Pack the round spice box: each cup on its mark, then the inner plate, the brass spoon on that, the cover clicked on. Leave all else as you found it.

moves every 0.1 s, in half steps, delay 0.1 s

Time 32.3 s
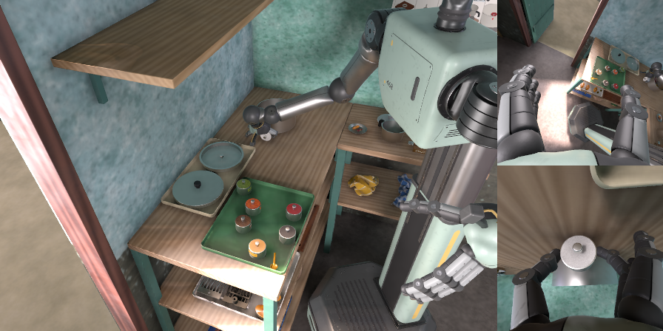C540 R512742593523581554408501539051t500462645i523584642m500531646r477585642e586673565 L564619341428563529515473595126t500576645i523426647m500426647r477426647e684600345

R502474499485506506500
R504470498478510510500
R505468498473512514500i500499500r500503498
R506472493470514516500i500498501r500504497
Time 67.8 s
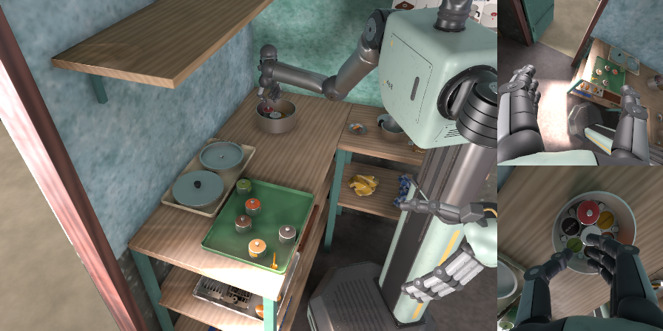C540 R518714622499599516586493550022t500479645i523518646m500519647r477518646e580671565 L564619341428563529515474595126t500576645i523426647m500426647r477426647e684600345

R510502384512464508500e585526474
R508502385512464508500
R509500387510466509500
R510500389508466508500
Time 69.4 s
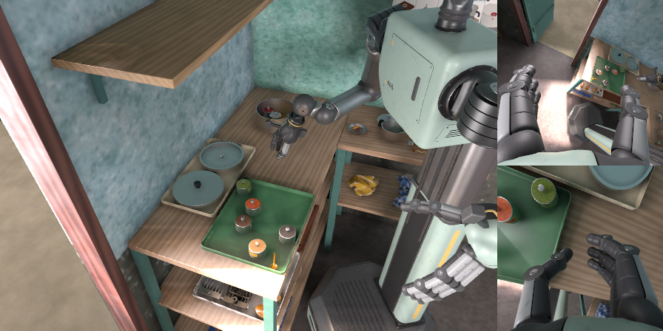C540 R523715524466593510500489599022t500479645i523518646m500519646r477518646e612673566 L564619341428563529515473595126t500576645i523426647m500426647r477426647e684600345

R505498386496462491500
R503498387498462490500
R503498387499464487500
R504500389501464487500
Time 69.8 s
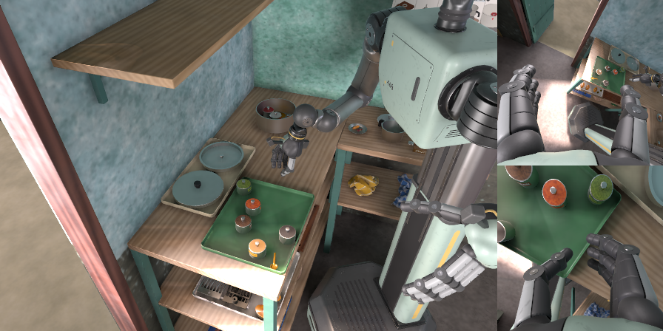C540 R524715499470596500472491596022t500479645i523518646m500519646r477518646e601676561 L564619341428563529515473595126t500576645i523426647m500426647r477426647e684600345

R504500389502464486500
R503502392504464485500
R503506392506464484500
R504514391507466486500
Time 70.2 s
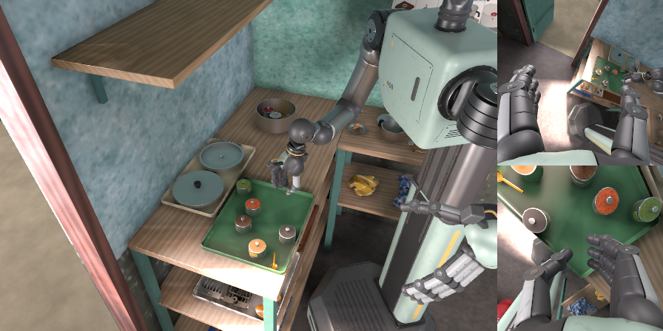C540 R524716472483599497443493582022t500479645i523518646m500519646r477518646e586683540 L564619341428563529515473595126t500576645i523426647m500426647r477426647e684600345

R505524397508466488500
R503540413510468487500
R503552433508470488500
R504550459507476490500
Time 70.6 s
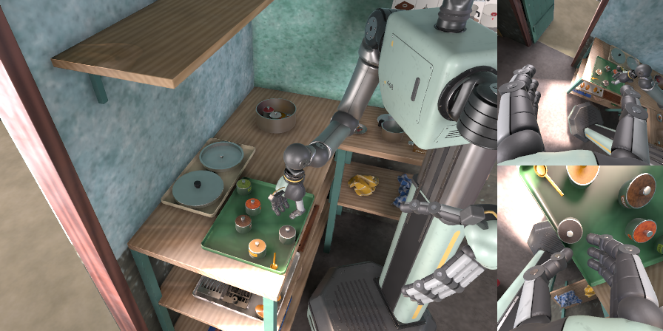C540 R525722453492600501427493568022t500479645i523518646m500519646r477518646e581684525 L564619341428563529515473595126t500576645i523426647m500426647r477426647e684600345

R503540483504486494500
R501522497501492497500
hold
hold
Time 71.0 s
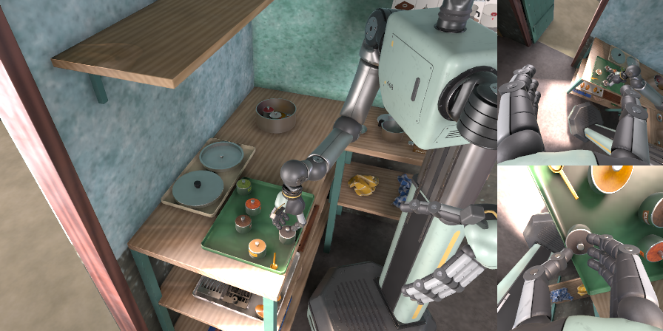C540 R525730449496600504420495559022t500479645i523518646m500519646r477518646e582684517 L564619341428563529515473595126t500576645i523426647m500426647r477426647e684600345

hold
R501500502
hold
hold
R502510504
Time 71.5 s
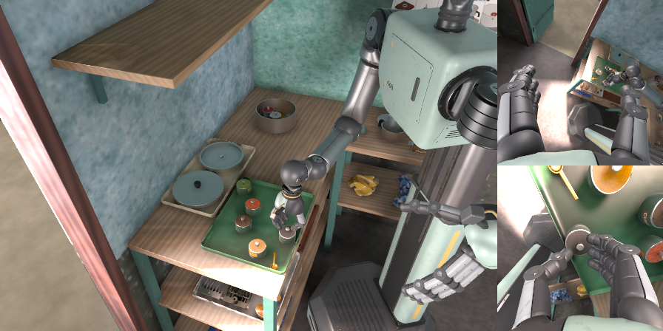C540 R525730449496600503420495560022t500479645i523518646m500519646r477518646e582684517 L564619341428563529515473595126t500576645i523426647m500426647r477426647e684600345

R502520504499502503500t500503499i500499500m500499500r500499500
R502522504t500506499i500496500m500495500r500496500
R501518502t500506500
R501512502i500496500m500495500r500496500
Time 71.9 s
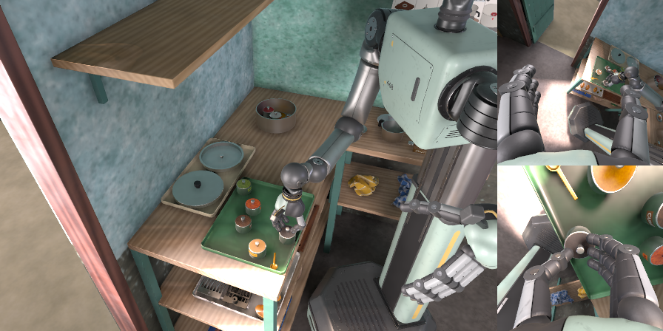C540 R525733450495600503420494560019t500481645i523518646m500518647r477518646e584684517 L564619341428563529515473595126t500576645i523426647m500426647r477426647e684600345

R501506502t500504500i500496500m500495500r500496500
R501502502t500504500i500496500m500495500r500496500
Ri500496500m500499500r500496500
Rt500502499i500501500m500498499r500501500
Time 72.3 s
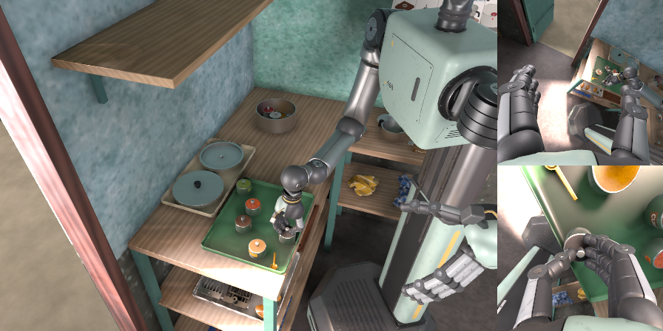C540 R525735449495600503420494560010t500486645i523512646m500514647r477512646e584684516 L564619341428563529515473595126t500576645i523426647m500426647r477426647e684600345

Rt500505498i500500499m500496498r500500499
Rt500507497i500499499m500494498r500499499
Rt500506497
Rt500506498m500494498
R502496504
R501492502i500499500m500493498r500499500
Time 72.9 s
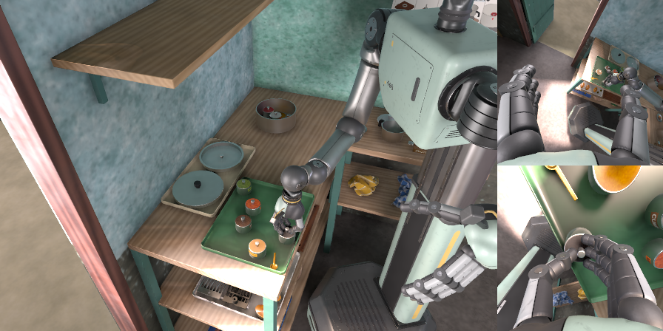C540 R525735449495600503420494560009t500488644i523511645m500514647r477511645e584684516 L564619341428563529515473595126t500576645i523426647m500426647r477426647e684600345

R503476501
R501454502498502501500
R499430513497508503500
R500414529495514504500
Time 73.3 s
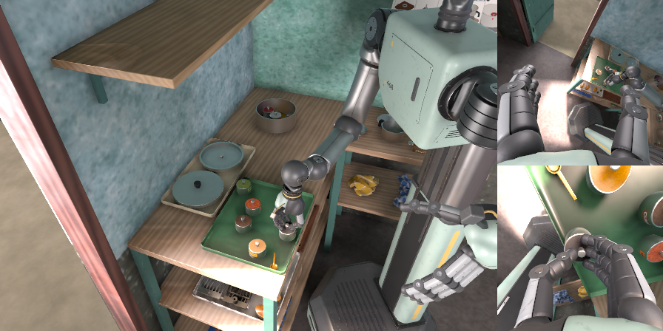C540 R525729450495600503421494561009t500488644i523510645m500515647r477510645e583684518 L564619341428563529515473595126t500576645i523426647m500426647r477426647e684600345

R498418555496518506500
R496434580496520506500
R493460599496520506500i500499500m500491497r500499500
R494478610496520506500
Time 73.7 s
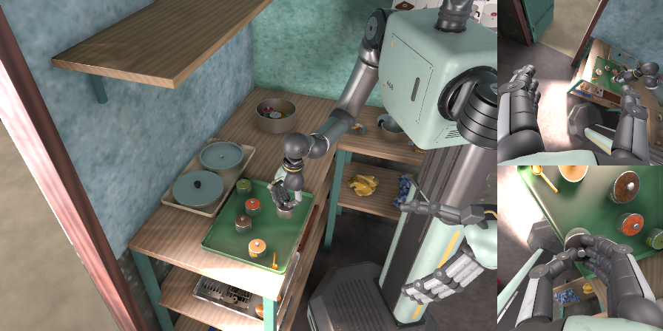C540 R524713463490600500431493572009t500488644i523510645m500515647r477510645e580683529 L564619341428563529515473595126t500576645i523426647m500426647r477426647e684600345

R496492609499518507500
R495496607499518507500e537488573
R494498610501520506500
R492498611501520508500
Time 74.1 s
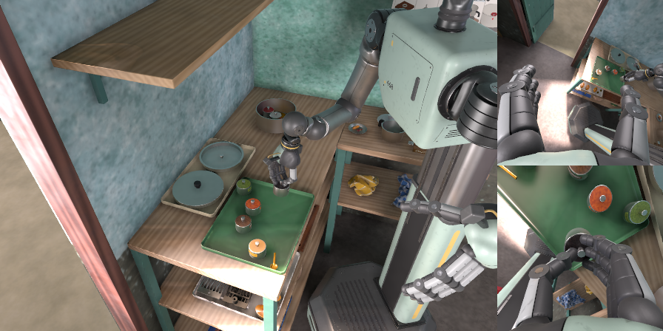C540 R522712486485599500442492581009t500488644i523509645m500514647r477509645e588682545 L564619341428563529515473595126t500576645i523426647m500426647r477426647e684600345

R492500611503518507500
R492500611504520505500
R493498608504520505500
R494498610504520505500
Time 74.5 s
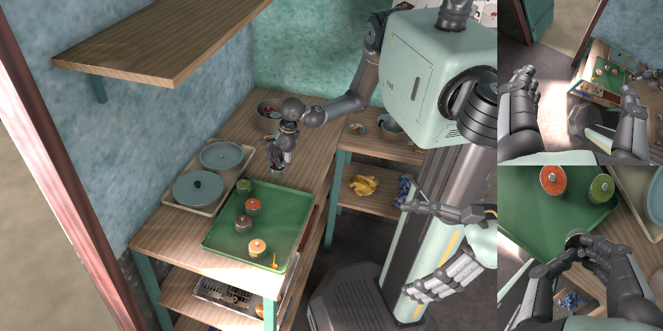C540 R520712510481598504455488589009t500488645i523509645m500514647r477509645e598679555 L564619341428563529515473595126t500576645i523426647m500426647r477426647e684600345

R494498610505520502500
R492500611505520502500
R491500609504518500500
R490498611504520500500
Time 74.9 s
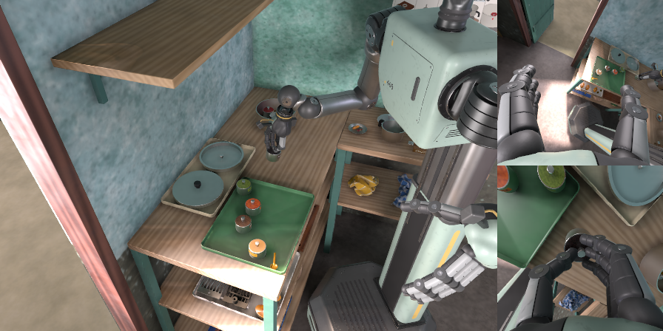C540 R519712533480598509469485594009t500488645i523509645m500514647r477509645e606677558 L564619341428563529515473595126t500576645i523426647m500426647r477426647e684600345

R490498611504520498500
R491500609505520496500e492500506
R491500609503520497500e484498507
R491498609503520497500
